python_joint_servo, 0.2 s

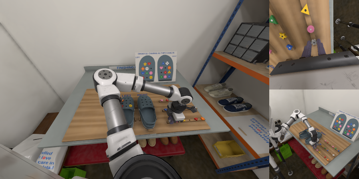R joints -48 106 96 128 81 76 -10, 607 -102 42, 0 0 -100, -92 -38 0, 20. Torso joints 652. Base. Camera 250 26 571, 71 23 -66, 31 -95 0
arm.servo_j([-0.834, 1.845, 1.670, 2.227, 1.408, 1.329, -0.183])
arm.gripper.move(0.020)
torso.move(0.652)
base.move(0.000, 0.000, 0.000)

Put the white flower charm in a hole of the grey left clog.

arm.servo_j([-0.845, 1.861, 1.639, 2.224, 1.376, 1.344, -0.171])
arm.gripper.move(0.000)
base.move(0.000, 0.000, -0.001)
